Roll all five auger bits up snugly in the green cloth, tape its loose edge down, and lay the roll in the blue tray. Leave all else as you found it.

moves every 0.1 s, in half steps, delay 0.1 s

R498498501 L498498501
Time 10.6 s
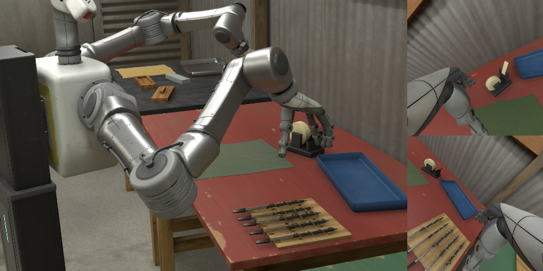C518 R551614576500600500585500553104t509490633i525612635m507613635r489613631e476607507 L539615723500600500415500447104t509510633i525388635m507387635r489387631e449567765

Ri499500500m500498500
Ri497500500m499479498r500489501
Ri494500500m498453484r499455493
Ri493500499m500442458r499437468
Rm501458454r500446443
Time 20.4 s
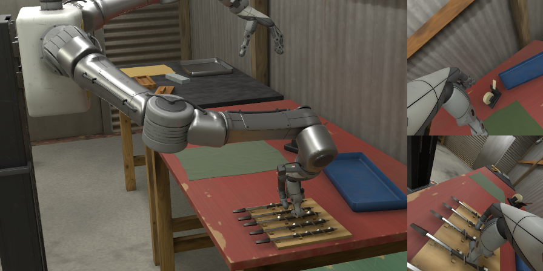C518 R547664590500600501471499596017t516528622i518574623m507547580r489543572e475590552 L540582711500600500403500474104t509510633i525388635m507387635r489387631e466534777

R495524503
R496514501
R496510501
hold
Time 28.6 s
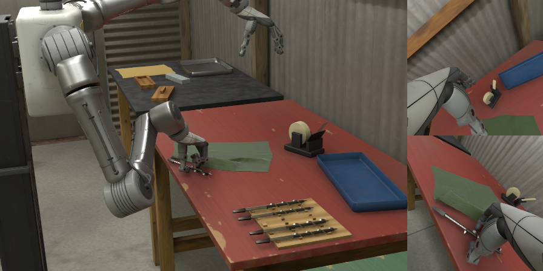C518 R483671690500600500572500569017t516527622i517574624m506547580r489544571e446647591 L540582711500600500403500474104t509510633i525388635m507387635r489387631e466534777

hold
Rt500502500i500498500
Rt501505500i501495500
hold
Rt501505500i501495500
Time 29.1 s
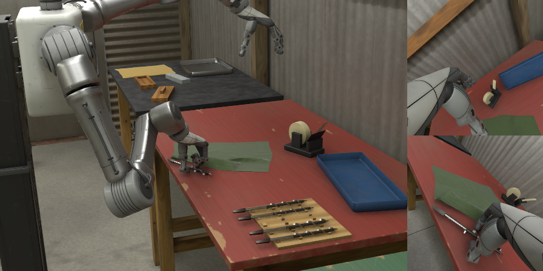C518 R483671690500600500571500570013t516530622i518572624m506547580r489544571e446647591 L540582711500600500403500474104t509510633i525388635m507387635r489387631e466534777

Rt501505500i500495500
Rt501505500i500495500
Rt501505500i500495500
Rt500503499i500497499
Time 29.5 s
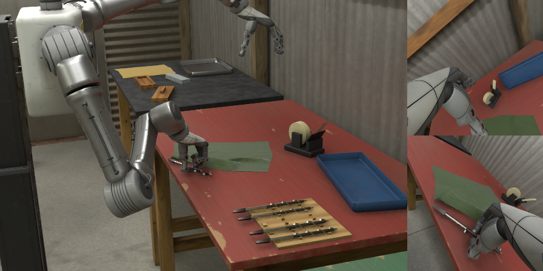C518 R483671690500600500571500570006t517535622i518567624m507547580r489544571e446647591 L540582711500600500403500474104t509510633i525388635m507387635r489387631e466534777

Rt501510496i502489495m500500497r500500498
Rt502518493i504482491r500500497
R498498501t502520492i504480490m500500496r500500497
R498488501t502520492i503481490m500500497r500500497
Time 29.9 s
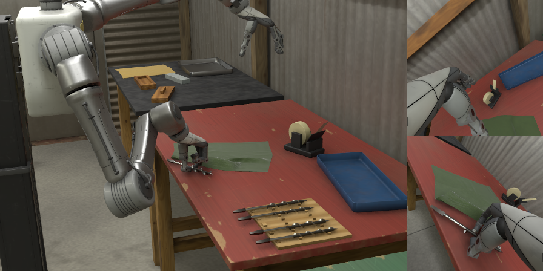C518 R483671690500600500571500570003t517537622i521565623m507547577r489544569e446647591 L540582711500600500403500474104t509510633i525388635m507387635r489387631e466534777

R498476501t502520492i502480489m500500497r500500497
R498462499t502520492m500500497r500500497
R500454500t502520493m500500497r500500497
R500452500t502520493i504481490m500500497r500501497
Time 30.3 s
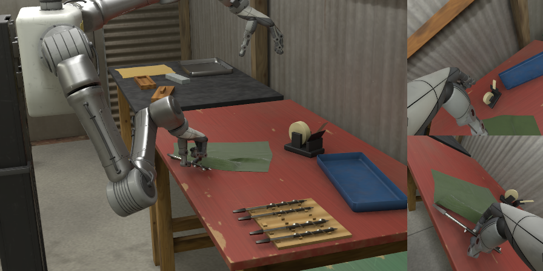C518 R483665690500600500571500570003t517537621i518565623m507547573r489544566e447646592 L540582711500600500403500474104t509510633i525388635m507387635r489387631e466534777

R498458501t502520493m500500497r500501497
R498474501t502520492m500500497r500501497
Rt502520492m500501497
Rt502520492r500501498
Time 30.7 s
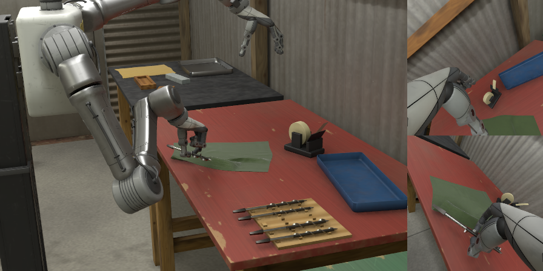C518 R483658690500600500571500570003t517537622i519565623m507547570r489545562e451645594 L540582711500600500403500474104t509510633i525388635m507387635r489387631e466534777

Rt502520492m500501499
Rt502520492m500501499r500501499
Rt502520492 Li499500500m500507500r500502500
Rt502520492r500501500 Li496500500m499528494r499521500
Rt502520492 Li493500500m499554474r499555485
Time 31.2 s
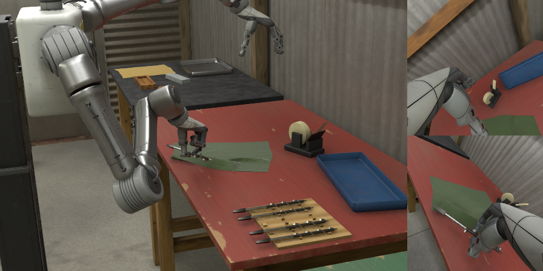C518 R483658690500600500571500570004t518537622i519565623m507549567r489546560e451645594 L540582711500600500403500474104t509510633i524387635m506392635r489388631e466534777

Rt502520492 Li493500500m500555451r500563458
Rt502520492i504480489 Lm501534457r501544444
Rt502520492 Lm501511476r502516457
Rt502520492 Lm501502492
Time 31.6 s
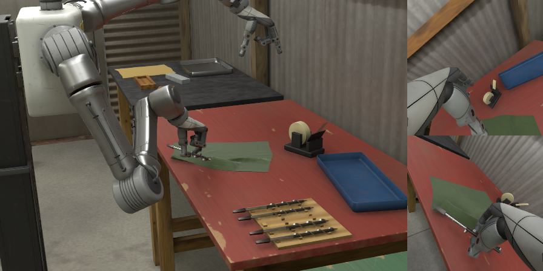C518 R483659690500600500571500570004t517537622i519565623m507549567r489547560e451645594 L540582711500600500403500474074t509510633i517388634m506452588r488456583e466534777

Rt502520492 Lm500501494r501500494
Rt501520492
R503492488t501520492 Lt501495501i500508502
R515482471t501520492 Lt501491501i499512502
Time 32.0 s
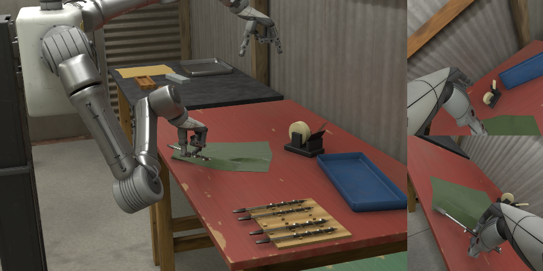C518 R483658690500600500571500570004t517537622i519565623m507549567r489547560e451645594 L540582711500600500403500474073t509510633i517388634m506453580r490457572e466534777

R530474448500502500500t501520492e516476453 Lt502489501i500514501
R542468429501506498500t501520492e515468436 Lt502490500i500511500
R550474417501512498500t501520492e503470426 Lt502491500i500509500
R551484411501516496500t501520492 Lt502491500i500509500
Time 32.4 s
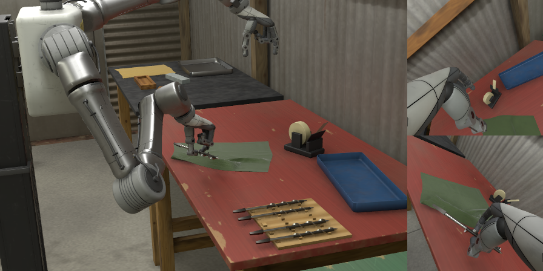C518 R491653678500600500573500568004t517537622i519565623m507549567r489547560e453641585 L540582711500600500403500474052t511497634i516405636m506453580r490457572e466534777

R552492409501522496500t501520492 Lt502490500i500510500
R552496409501524496500t501520492 Lt502490500i500510500
R552500409502524494500t501520492 Lt502491500i500504500
R551500411502524494500t501520492 Lt502492500i500504500
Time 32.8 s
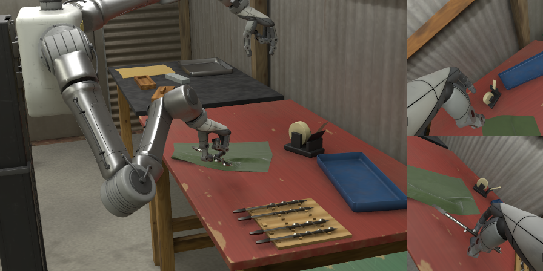C518 R502652658502600501583497556004t517537622i519565623m507549567r489547560e449636570 L540582711500600500403500474034t513485634i516416636m506453580r490457572e466534777

R551498411501524496500t501520492 Lt499500500i500506499r500500499
R552498409499524496500t501520492 Lt500490498i501517497m500500498r500500497
R554498410500524494500t501520492 Lt500501500i500501500m500499500r499500500
R551498411502524494500t501520492 Lt500498500r500500501
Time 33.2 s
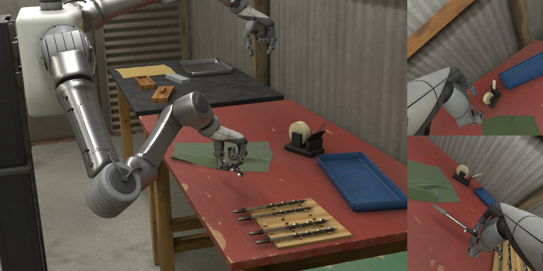C518 R514652639506600502591494541004t517537622i519565623m507549567r489547560e442631559 L540582711500600500403500474021t514478634i517427634m507453579r490457570e466534777

R551498413502524494500t501520492e482478468 Li499493501
R548498416499524496500t501520492 Lm500500501
R541498431499520496500t501520492
R530498448501514496500t501520492
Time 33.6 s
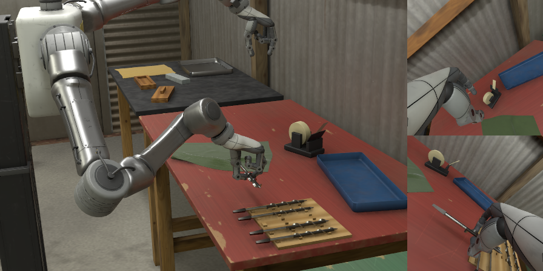C518 R525652621509600502597491524004t517537622i519565623m507549567r489547560e437626551 L540582711500600500403500474026t514479634i516421635m507453580r490457572e466534777

R517498470501508498500t501520492
R506496487499504498500t501520492
Rt501520492
Rt501520492
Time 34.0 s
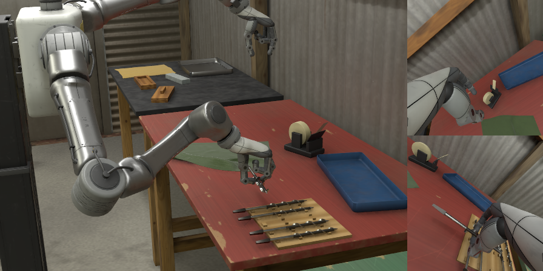C518 R529652614510599502598490519004t517537622i519565623m507549567r489547560e436625549 L540582711500600500403500474026t514478634i516421635m507453580r490457572e466534777

Rt501520492
Rt501520492
Rt501520492
R497496503t501520492 L495496503
Rt501520492 L493496502
Rt501520492
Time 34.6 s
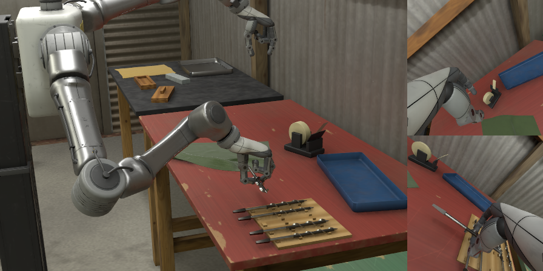C518 R529652615510599502598489519004t517537622i519565623m507549567r489547560e436625550 L540581711500600500403500474026t514478634i516421635m507453580r490457572e466534777

Rt501520492
R498498501t501520492
Rt501520492
Rt501520492 L496500499498500501500
Rt501520492 L490508493495502503500
Rt501520492 L482518484488506505500e500512506
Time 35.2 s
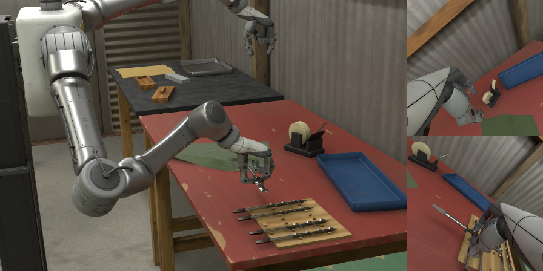C518 R529652615510599502598489519004t517537622i519565623m507549567r489547560e436625550 L540582710499600499403499474026t514478634i516421635m507453580r490457572e466534777

Rt501520492 L474526474481508509500e499518510
Rt501520492 L465532464473508515500e499524512
Rt501520492 L455538455467508519500e497532516
R498496501t501520492 L447536447458510521500e496538520
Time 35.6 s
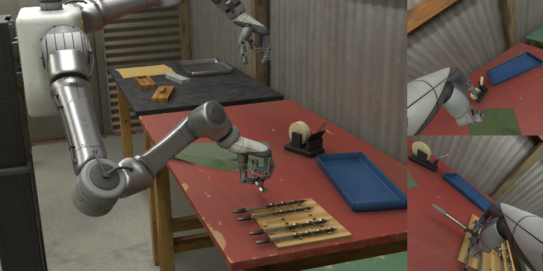C518 R529652615510599502598489519004t517537622i519565623m507549567r489547560e436625550 L534588703490598484403487481026t514478634i516421635m507453580r490457572e466537779

Rt501520492 L437534438451508523500e492544527
Rt501520492 L430526433444506527500e493552525
Rt501520492 L427514430438502534500e487554531
Rt501520492 L428498433430496538500e485562531
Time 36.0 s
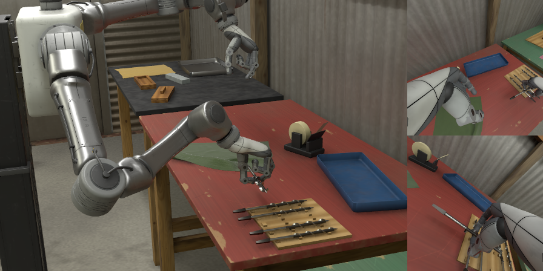C518 R529652615510599502598489519004t517537622i519565623m507549567r489547560e436625550 L520594688472583452406465494026t514478634i516421635m507453580r490457572e464545784

Rt501520492 L435482437425488542500e479566536
Rt500520492 L446468449422480546500e475572536
Rt500520492 L467458465420470551500e470574537
Rt500520492 L491452487419462555500e466572536
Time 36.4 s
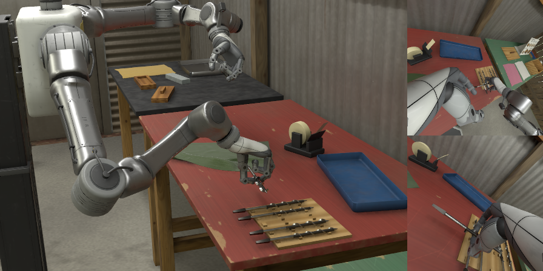C518 R529652615510599502598489519004t517537622i519565623m507549567r489547560e435625550 L507588674461537416421440511026t514478634i516421635m507453580r490457572e460557791

Rt500520492 L521454508421452564500e460578538
Rt500520492 L552452528422440575500e462574530
Rt500520492 L588440541417430590500e473570515
Rt500520492 L617422549411428605500e490550499
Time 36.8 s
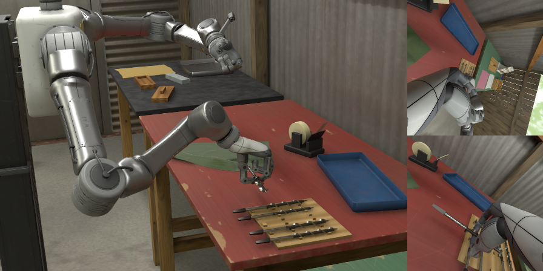C518 R529652615510599502598489519004t517537622i519565623m507549567r489547560e436625550 L516575675496471404450418527026t514478634i516421635m507453580r490457572e453570799

Rt500520492 L624412547406434612500
Rt500520492 L612418544407446610500
Rt500520492 L593432538406456606500e528520462
Rt500520492 L578452538404462605500e528516462
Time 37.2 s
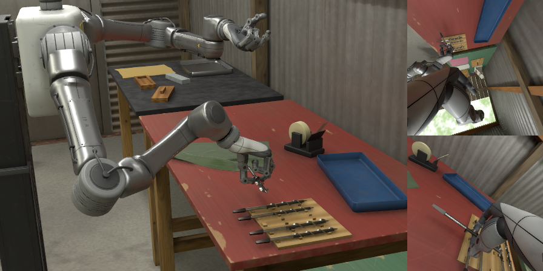C518 R529652615510599502598489519004t517537622i519565623m507549567r489547560e436625550 L544557686568447449496428569026t514478634i516421635m507453580r490457572e454576796

Rt500520492 L563470533402466605500e528512462
Rt500520492 L545488524403470603500e525510464
Rt500520492 L530500511405472601500e526510460
Rt500520492 L514512502410474599500e523508463
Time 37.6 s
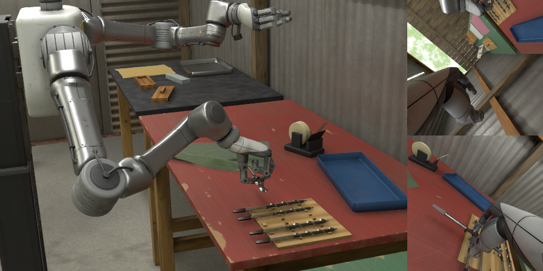C518 R529652615510599502598489519004t517537622i519565623m507549567r489547560e436625550 L559554694600495492508494600026t514478634i516421635m507453580r490457572e459578789

Rt500520492 L502528494417476596500e520508466
Rt500520492 L488550492425472599500e517508470
Rt500520492 L474586496441468601500e514508475
Rt500520492 L458620506462464599500e507512483
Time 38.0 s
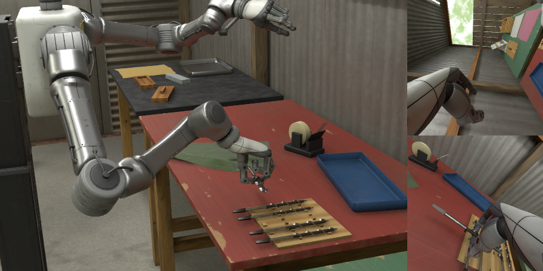C518 R529652615510599502598489519004t517537622i519565623m507549567r489547560e436625550 L558566693579561494472544585026t514478634i516421635m507453580r490457572e463579783

Rt500520492 L444640521483466591500e499512496
Rt500520492 L432640532501470580500e495510503
Rt500520492 L426630539511474570500
Rt500520492 L424612538515478563500
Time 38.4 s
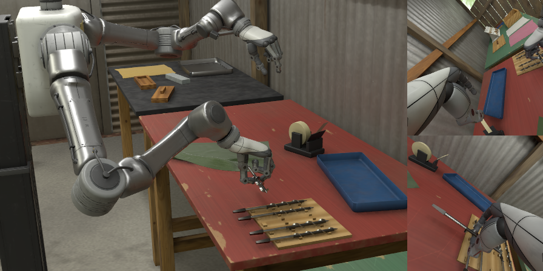C518 R529652615510599502598489519004t517537622i519565623m507549567r489547560e436625550 L544597697528596500431520569026t514478634i516421635m507453580r490457572e463583782

Rt500520492 L427592537517482555500
Rt500520492 L432574532515486546500
Rt500520492 L441554529514488537500
Rt500520492 L451540523512492529500
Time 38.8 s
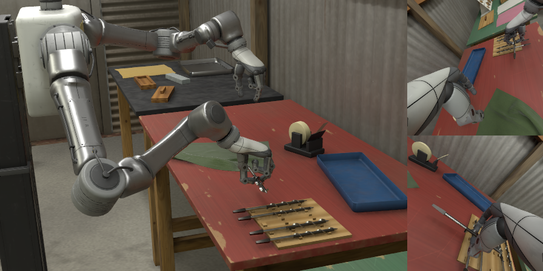C518 R529652615510599502598489519004t517537622i519565623m507549567r489547560e436625550 L528617705490599511421485560026t514478634i516421635m507453580r490457572e461584783

Rt500520492 L464526516509496519500e501506496
Rt500520492 L478514510507496512500e502506494
Rt500520492 L490504505
Rt500520492
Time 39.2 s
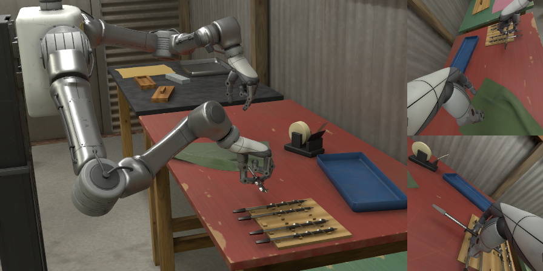C518 R529652615510599502598489519004t517537622i519565623m507549567r489547560e436625550 L521622708476596516422471555026t514478634i516421635m507453580r490457572e461585783

Rt500520492
Rt500520492
Rt500520492
Rt500520492 L502510494
Rt500520492 L507530483
Rt500520492 L514554473
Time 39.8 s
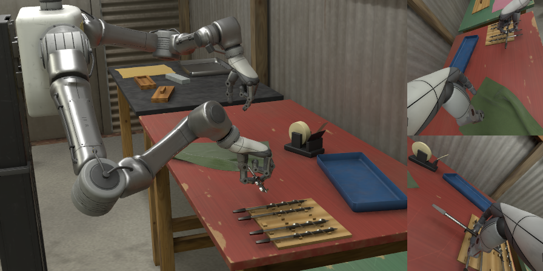C518 R529652615510599502598489519004t517537622i519565623m507549567r489547560e436625550 L521623708476596517422471555026t514478634i516421635m507453580r490457572e461586783

Rt500520492 L521570464
Rt500520492 L523578459
Rt500520492 L523582457
Rt500520492 L523582457
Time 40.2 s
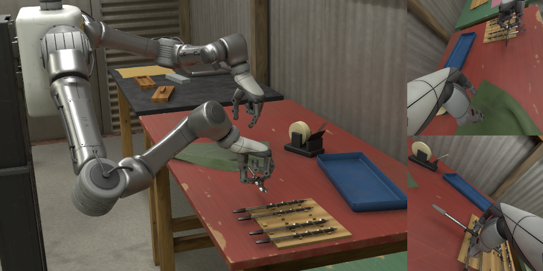C518 R529652615510599502598489519004t517537622i519565623m507549567r489547560e436625550 L526636700476596517422470555026t514478634i516421635m507453580r490457572e463593775

Rt500520492 L523582457
Rt500520492 L519576464
Rt500520492 L515568471
Rt500520492 L510556482
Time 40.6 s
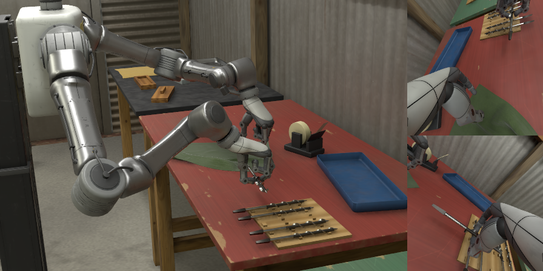C518 R529652615510599502598489519004t517537622i519565623m507549567r489547560e436625550 L531654691475595517422470555026t514478634i516421635m507453580r490457572e464600763

Rt500520492 L502546492
Rt500520492 L500534500
Rt500520492 L499524502
Rt500520492 L497514503
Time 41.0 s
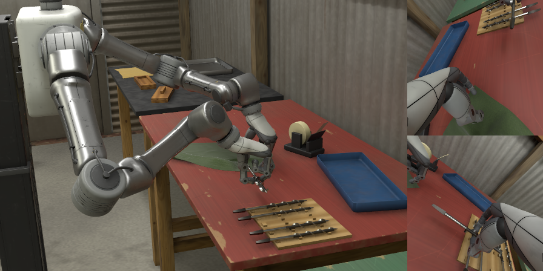C518 R529652615510599502598489519004t517537622i519565623m507549567r489547560e436625550 L533664689476596517422471555026t514478634i516421635m507453580r490457572e463605758

Rt500520492
R498498501t500520492
Rt500520492 Li500499500
Rt500520492
Rt500520492 L508502502i500498501
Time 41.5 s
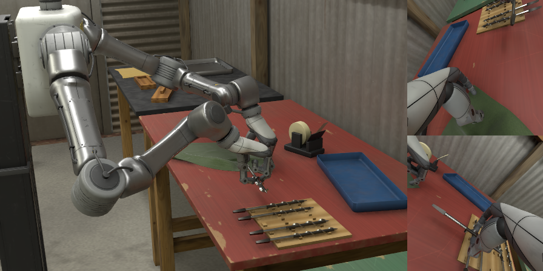C518 R529652615510599502598489519004t517537622i519565623m507549567r489547560e436625550 L533666689477596516422472555025t514478634i516421635m507453580r490457572e463606758

Rt500520492 L521500500
Rt500520492 L536498498
Rt500520492 L543498496i499495500
Rt500520492 L547500497
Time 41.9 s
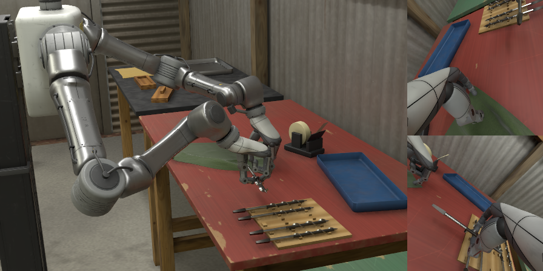C518 R529652615510599502598489519004t517537622i519565623m507549567r489547560e436625550 L537666688476596516422471555024t514478634i517423635m507453580r490457572e465604755

Rt500520492 L545500495i499495500
Rt500520492 L547498497i499494501
Rt500520493 L547498497i499494501
Rt500520493 L540494497i499494501
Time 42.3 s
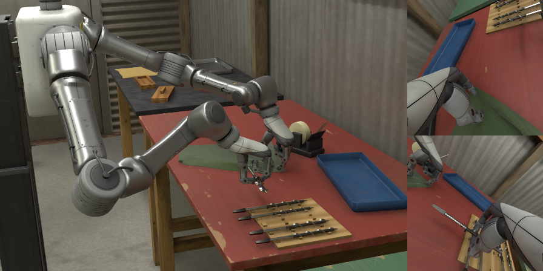C518 R529652615510599502598489519004t517537622i519565623m507549567r489547560e436625550 L547666687476596517422471555025t514478634i516422635m507453580r490457572e469600745

Rt500520492 L534488498i499494501
Rt500520492 L512472501
Rt500520492 L488454507i500499500e503484532
Rt500520492 L453448517i500503499e494496575
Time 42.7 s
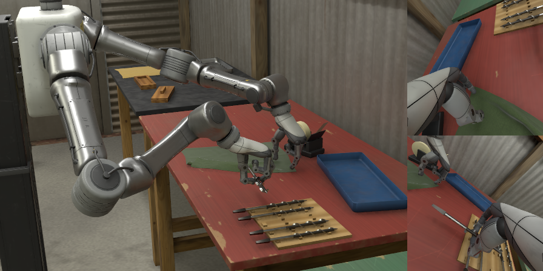C518 R529652615510599502598490519004t517537622i519565623m507549567r489547560e436625550 L555663687476596517422471555028t514478634i516416636m507453580r490457572e472595737

Rt500520492 L423454527i500504499
Rt500520492 L407462531
Rt500520492 L407464531
Rt500520492 L424470525i500501500
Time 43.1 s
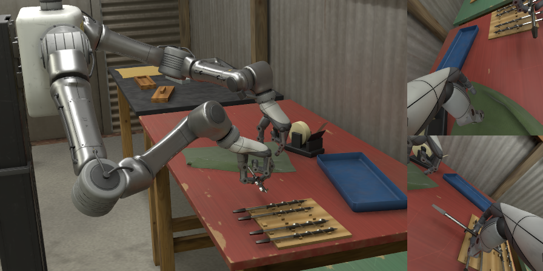C518 R529652615510599502598489519004t517537622i519565623m507549567r489547560e436625550 L542654691478596517421472555026t514478634i516419635m507453580r490457572e468597757

Rt500520492 L444478519
Rt500520492 L467488511
Rt500520492 L486494504
Rt500520492
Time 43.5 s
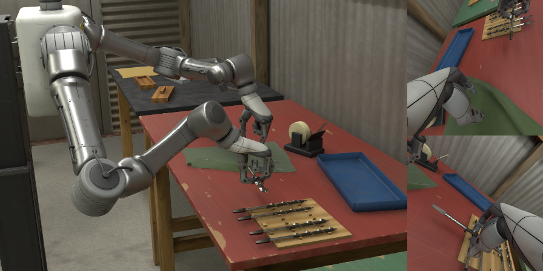C518 R529652615510599502598489519004t517537622i519565623m507549567r489547560e436625550 L530649695477596517421472555026t514478634i516420635m507453580r490457572e463599768

Rt500520492
Rt500520492 L496498501
Rt500520492 L478500504
Rt499520492 L452506509
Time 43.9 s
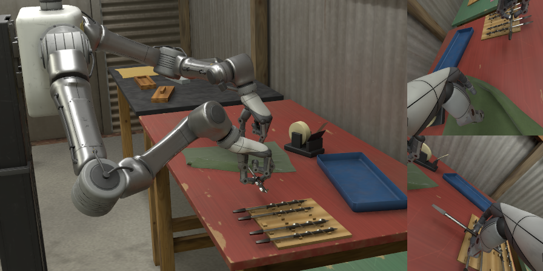C518 R529652615510599502598489519004t517537622i519565623m507549567r489547560e436625550 L529649695477596517422471555026t514478634i516420635m507453580r490457572e463599768

Rt499520492 L424510511
Rt499520492 L402514515
Rt499520492 L391516516e454528551
Rt499520492 L387516515
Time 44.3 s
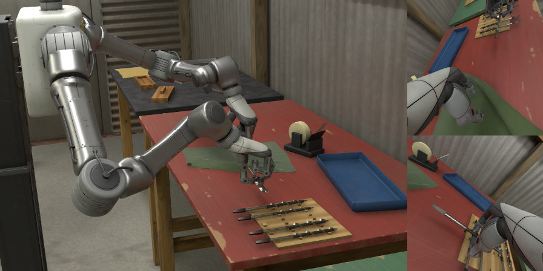C518 R529652615510599502598489519004t517537622i519565623m507549567r489547560e436625550 L515651697477596517421472555026t514478634i516420635m507453580r490457572e457604776

Rt499520492 L385516514
Rt499520492 L388516513
Rt499520492 L399522512
Rt499520492 L416530510
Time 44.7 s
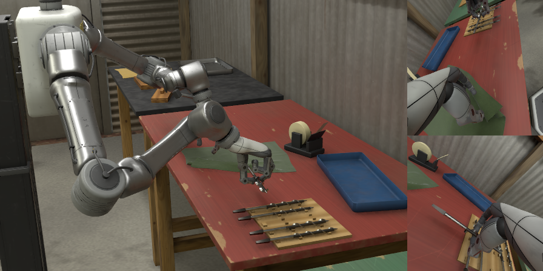C518 R529652615510599502598489519004t517537622i519565623m507549567r489547560e436625550 L492655700477596516421472555026t514478634i516420635m507453580r490457572e445610785

Rt499520492 L442536506
Rt499520492 L470536502
Rt499520492 L488532499
Rt499520492 L495526496
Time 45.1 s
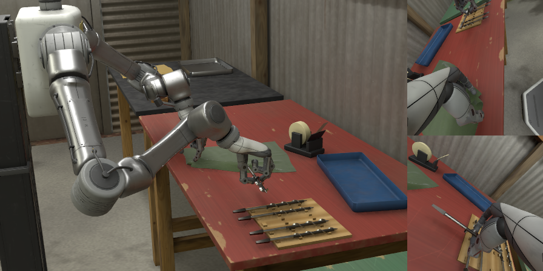C518 R529652615510599502598489519004t517537622i519565623m507549567r489547560e436625550 L479662701477596517422472555026t514478634i516420635m507453580r490457572e437616788

Rt499520492 L493516489
Rt499520492 L492506479
Rt499520492 L489500467
Rt499520492 L486500456
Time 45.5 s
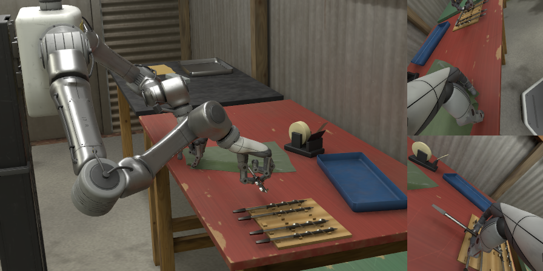C518 R529652615510599502598489519004t517537622i519565623m507549567r489547560e436625550 L478666698477596517422471555025t514478634i516422635m507453580r490457572e437619786

Rt499520492 L488500450
Rt499520492 L488500450i500498501
Rt499520492 L490500449
Rt499520492 L494500450i500497501
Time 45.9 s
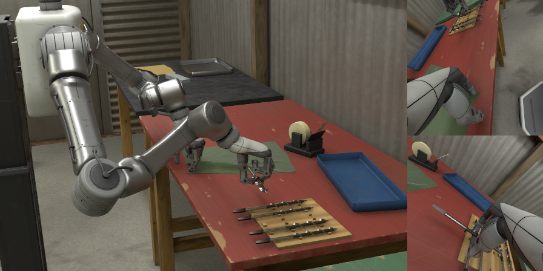C518 R529652615510599502598489519004t517537622i519565623m507549567r489547560e436625550 L476666688477596517422471555025t514478634i516422635m507453580r490457572e440622778

Rt499520492 L498500451
Rt499520492 L500500450
Rt499520492 L502502452i500496500e523500457
Rt499520492 L505502456
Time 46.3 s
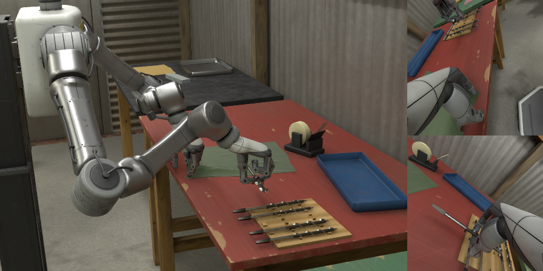C518 R529652615510599502598489519004t517537622i519565623m507549567r489547560e436625550 L476666678477596517422471555025t514478634i516422636m507453580r490457572e444625768

Rt499520492 L508500459
Rt499520492 L508500461i500495501
Rt499520492 L507490471i500495501
Rt499520492 L506474485
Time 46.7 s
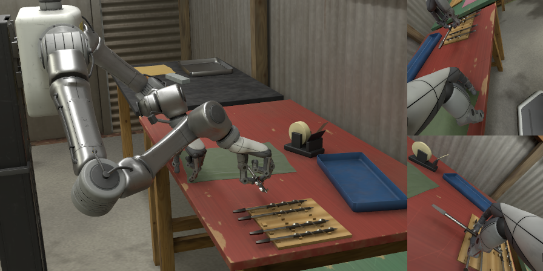C518 R529652615510599502598489519004t517537622i519565623m507549567r489547560e436625550 L478666668476596517422471555025t514478634i517421635m507453580r490457572e449624759

Rt499520492 L505458512i500498500
Rt499520492 L505446545i500502499
Rt499520492 L505446575i500503499
Rt499520492 L507452590
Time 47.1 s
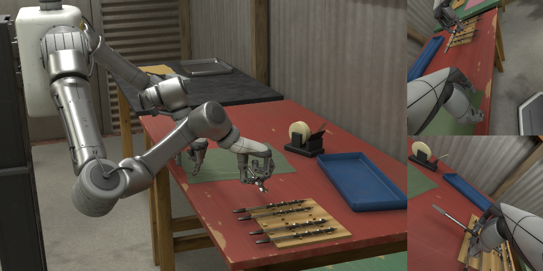C518 R529652615510599502598489519004t517537622i519565623m507549567r489547560e436625550 L479658670477596517422471555027t514478634i517418636m507453580r490457572e451621761

Rt499520492 L506462579
Rt499520492 L503472559
Rt499520492 L502484534
Rt499520492
